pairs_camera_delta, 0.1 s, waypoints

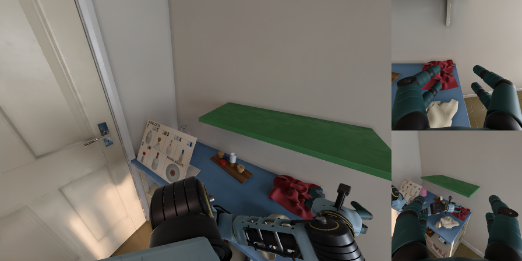R 334 148 -70, 12 -37 92, 98 -9 -16, 112, tips 19 -66 131, 19 66 131, -19 66 131, -19 -66 131. L 416 217 392, 73 2 68, 66 22 -72, 58, tips 19 37 131, 19 -37 131, -19 -37 131, -19 37 131. Base. Head 79 28. Camera 623, 0 -88 -47

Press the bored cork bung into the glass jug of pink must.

R: position x=+0 y=+0 z=+0 rotation rx=+0.0 ry=+0.0 rz=+0.0 | L: position x=-25 y=-3 z=+72 rotation rx=-2.8 ry=-12.9 rz=-2.2 grip=+1 thumb thumb_x=+0 thumb_y=+0 thumb_z=+0 index index_x=+0 index_y=+0 index_z=+0 middle middle_x=+0 middle_y=+0 middle_z=+0 ring ring_x=+0 ring_y=+0 ring_z=+0 | base forward=+0 left=+0 turn_left=+0.0 | head pan=-0.2 tilt=+0.0
